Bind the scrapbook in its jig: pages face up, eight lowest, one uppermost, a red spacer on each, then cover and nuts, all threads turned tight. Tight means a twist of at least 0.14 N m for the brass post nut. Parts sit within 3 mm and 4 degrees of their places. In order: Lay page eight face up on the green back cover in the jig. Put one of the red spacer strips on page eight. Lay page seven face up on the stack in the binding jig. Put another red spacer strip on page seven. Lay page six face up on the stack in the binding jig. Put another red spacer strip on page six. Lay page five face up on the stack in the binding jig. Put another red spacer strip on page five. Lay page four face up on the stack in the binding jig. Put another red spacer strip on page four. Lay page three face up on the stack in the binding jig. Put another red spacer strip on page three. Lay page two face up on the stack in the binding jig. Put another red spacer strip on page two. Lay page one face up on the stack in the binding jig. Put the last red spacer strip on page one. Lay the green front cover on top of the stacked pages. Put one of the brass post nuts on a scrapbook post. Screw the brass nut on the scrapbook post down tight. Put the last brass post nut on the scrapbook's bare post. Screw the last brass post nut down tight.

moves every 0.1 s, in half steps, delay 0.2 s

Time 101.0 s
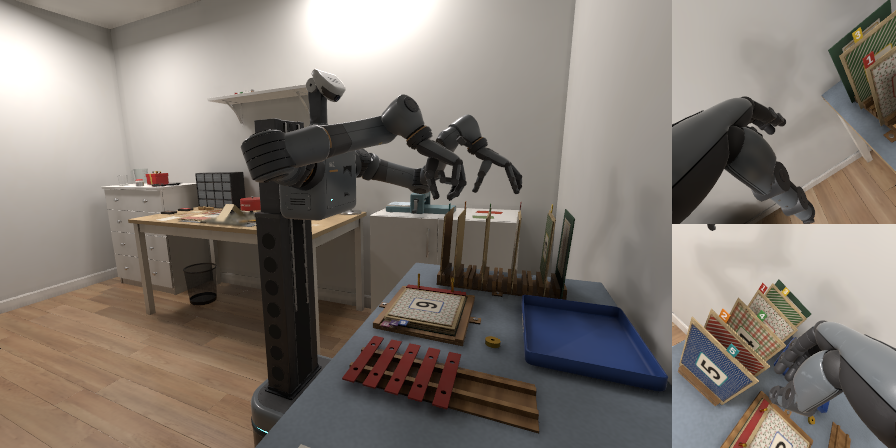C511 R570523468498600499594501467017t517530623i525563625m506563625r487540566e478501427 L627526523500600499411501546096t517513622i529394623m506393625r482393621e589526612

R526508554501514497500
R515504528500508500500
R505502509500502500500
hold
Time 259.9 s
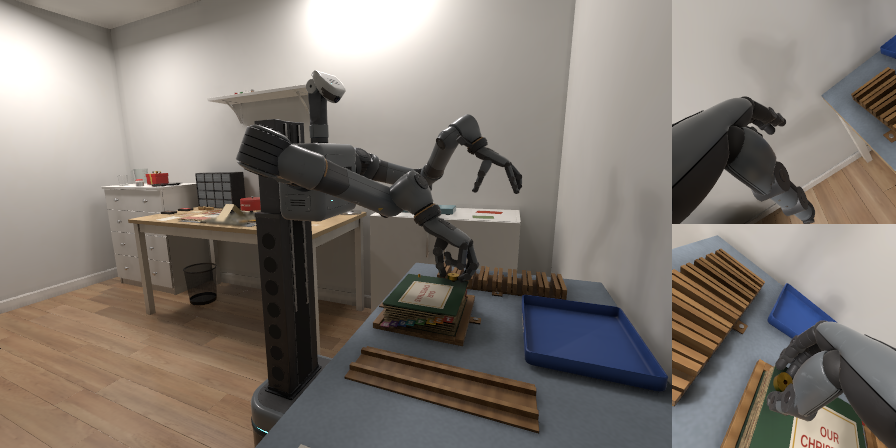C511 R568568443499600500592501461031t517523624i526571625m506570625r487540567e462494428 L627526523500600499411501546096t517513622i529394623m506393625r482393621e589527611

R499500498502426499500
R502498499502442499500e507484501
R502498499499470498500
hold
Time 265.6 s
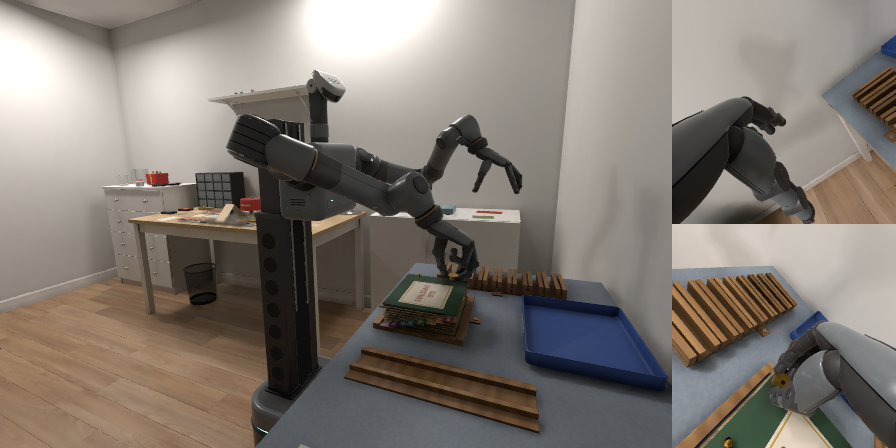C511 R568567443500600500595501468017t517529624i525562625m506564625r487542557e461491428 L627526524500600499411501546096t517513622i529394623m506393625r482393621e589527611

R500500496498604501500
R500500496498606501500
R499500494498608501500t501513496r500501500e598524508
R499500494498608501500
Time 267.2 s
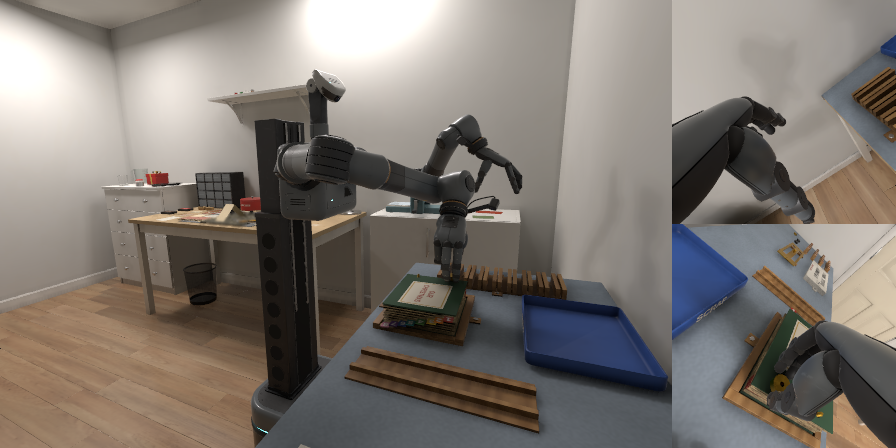C511 R568567442500600500452500412031t517522624i526569625m506569625r487541560e498500432 L627526523500600499411501546096t517513622i529394623m506393625r482393621e589526611

R500500500500476500500r500499505
R500500500500434500500t500501500
R501500502499406498500
R499500503501394497500e418476481
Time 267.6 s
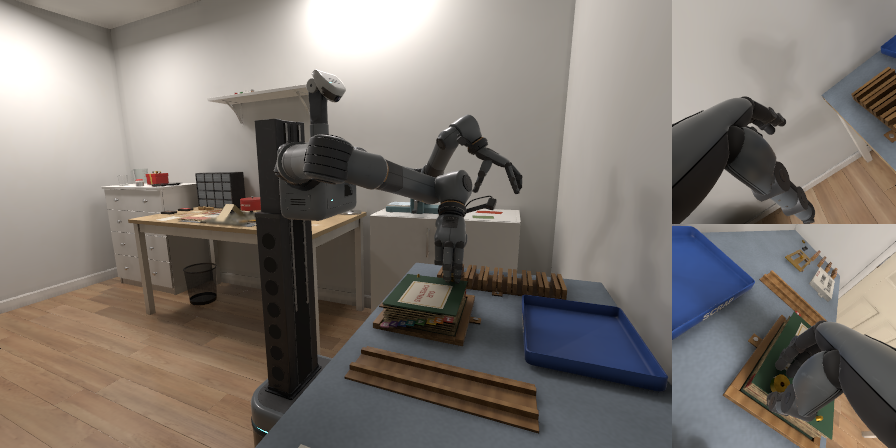C511 R568567442500600500473500404031t517523624i526570625m506570625r487540566e494499430 L627527523500600499411500546096t517513622i529394623m506393625r482393621e589526612

R497500504502394499500
R499500503502392499500
R498500501502392499500
R498498501502394499500
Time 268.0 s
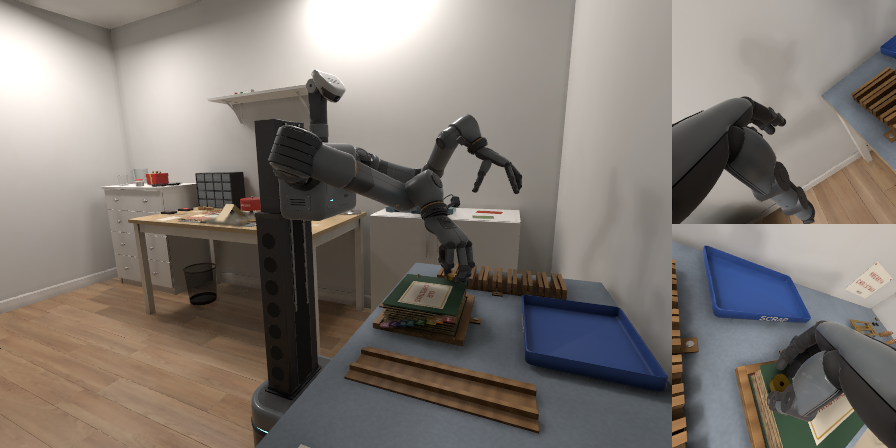C511 R568567442500600500539500408030t517524623i526570625m506570625r487541566e481496428 L627526523500600499411501546096t517513622i529394623m506393625r482393621e589527612

R496498502501398497500e430472509
R498500501501406497500
R499500498502414499500
R499500498502424499500
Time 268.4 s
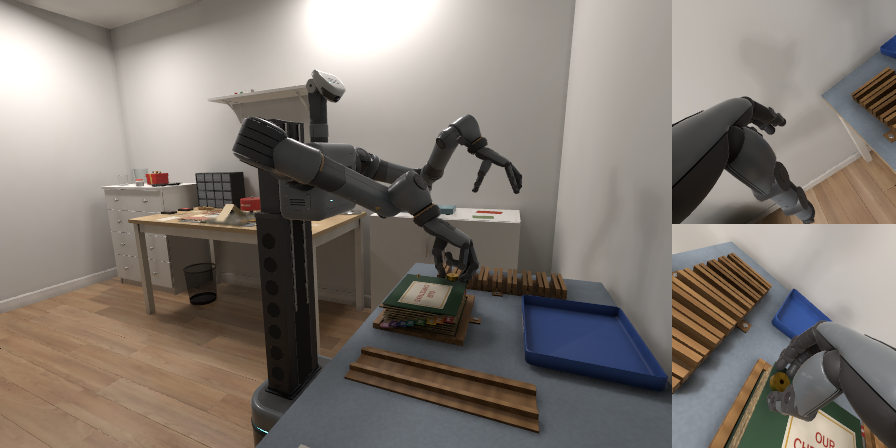C511 R567567442499600500592501461030t517524623i526570625m506570625r487541566e463491428 L627526523500600499411501546096t517513622i529394623m506393625r482393621e589527611

R499498498502432499500e505478504
R499498498502436499500
R502498499500438500500
R500500500500436500500
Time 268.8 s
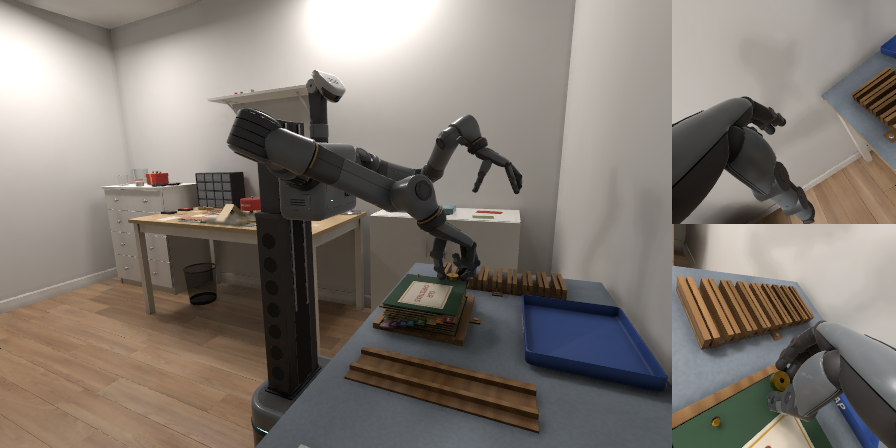C511 R567567442500600500598500520030t517524623i526570625m506570625r487541566e461486429 L627526523500600499411501546096t517513622i529394623m506393625r482393621e589527611

R498500501500434500500
R498500501500428500500e545510495
R498500501500414500500
R501498502502398499500
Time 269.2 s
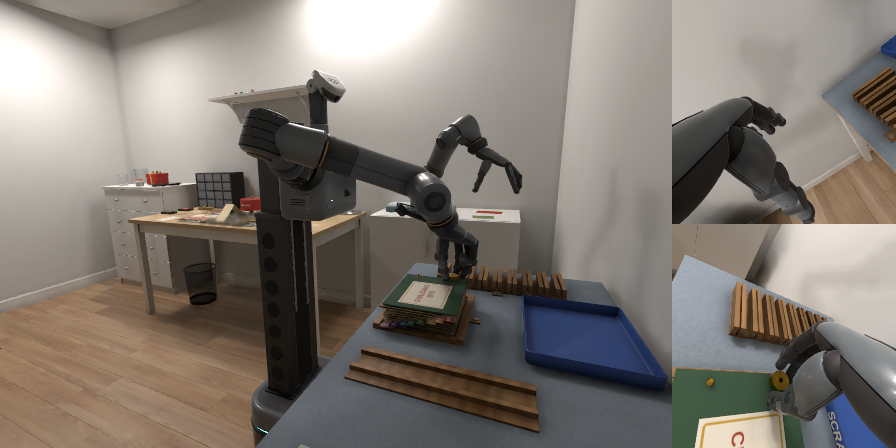C511 R567567442500600499577501564030t517524623i526570625m506570625r487541566e468487428 L627526523500600499411501546096t517513622i529394623m506393625r482393621e589526611

R500500500503394501500
R500500500501392502500e593530510
R497502499499392503500
R499500498498394501500e589518524
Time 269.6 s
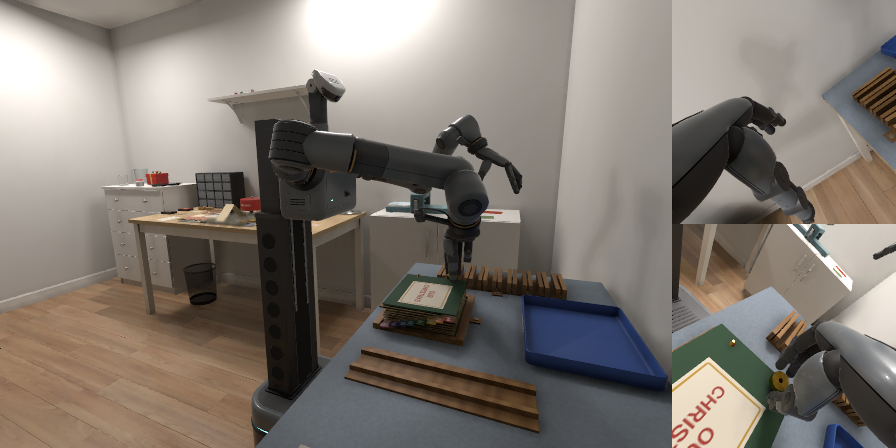C511 R567567442501600500511500599030t517524623i526570625m506570625r487541566e485494429 L627527523500600499411501546096t517513622i529394623m506393625r482393621e589527612

R499500498498392501500
R499500498498394501500
R501500497498394501500e559506528
R501500497496410502500
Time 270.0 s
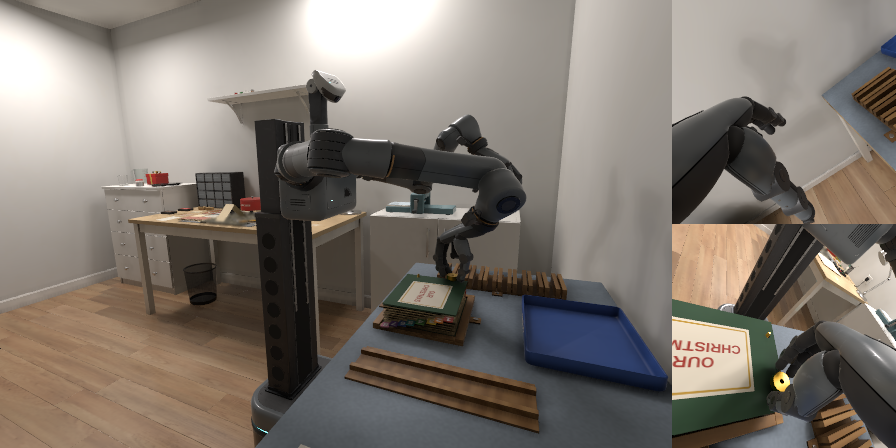C511 R567567442501600501437500578030t517524623i526570625m506570625r487541566e502498434 L627526523500600499411501546096t517513622i529394623m506393625r482393621e589527611

R499500498496448502500
hold
hold
hold
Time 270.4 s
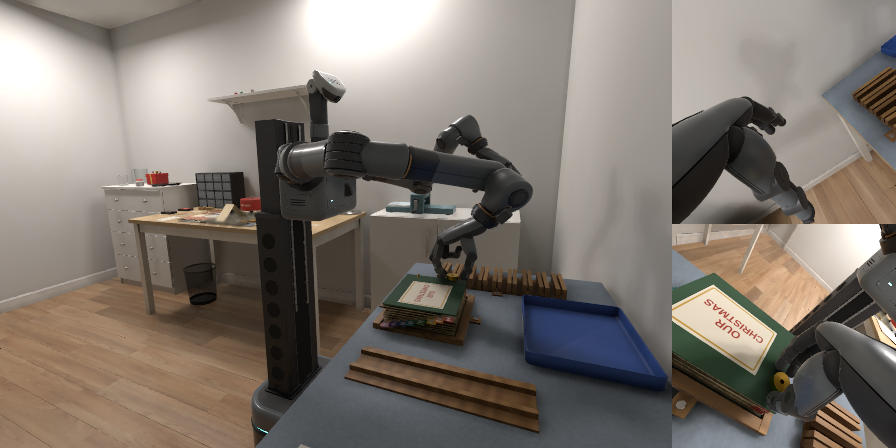C511 R567567442500600501411500545030t517524623i526570625m506570625r487541566e507498436 L627526524500600499411501546096t517513622i529394623m506393625r482393621e589527611

hold
R501500502
R500500504t500502500i500497500m500497500
R499500503t500504500i499495500m500494500
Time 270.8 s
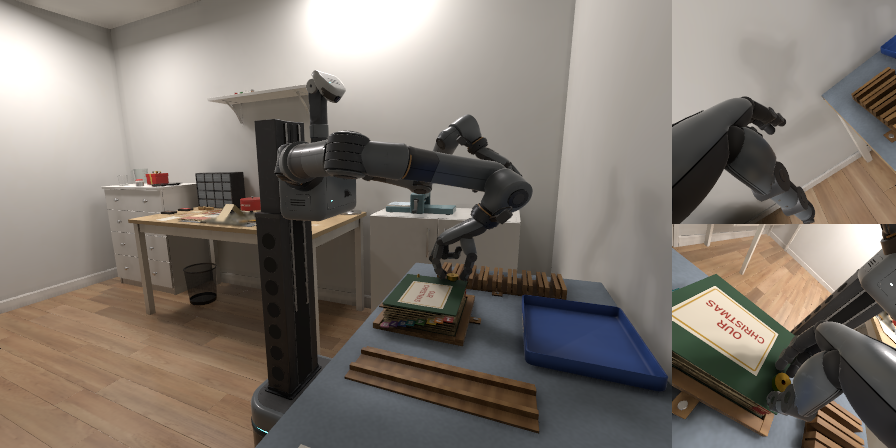C511 R567567442500600500411500546030t517524623i526570625m506570625r487541566e507498436 L627526523500600499411501546096t517513622i529394623m506393625r482393621e589527611

Ri499494500
Rt500504500i499494500m500494500
Ri499494500m500494500
Rt500499500i500498499m500499499
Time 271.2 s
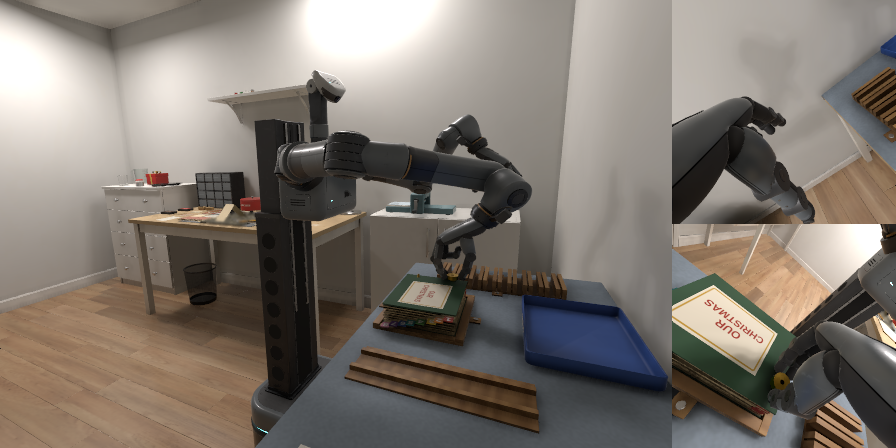C511 R567567442500600500411500546021t517527623i525564625m506565625r487541566e507498436 L627526523500600499411501546096t517513622i529394623m506393625r482393621e589527611

Rt500504499i500497499m500498498
Rt501510497i500495498m500496497r500500497
R500500500500506500500t501513497i499494498m500494498
R500500500500544500500m500494498r500500497
R498500501500584500500i499493498m500493498r500500497e468494483
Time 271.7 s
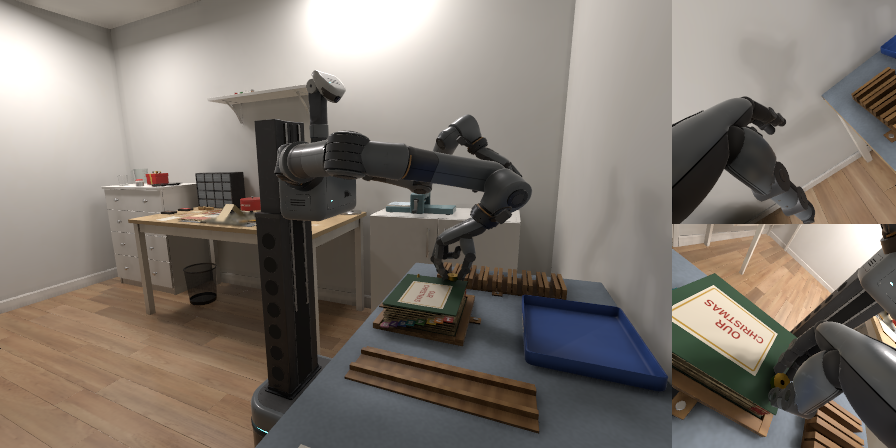C511 R567567442500600500411500546018t517529623i525563625m506564624r487541565e507498436 L627526523500600499411501546096t517513622i529394623m506393625r482393621e589527611

R498500501500602500500
R498500501500606500500r500500497
R499498503500606500500r500500497e421482473
R499500503500606500500
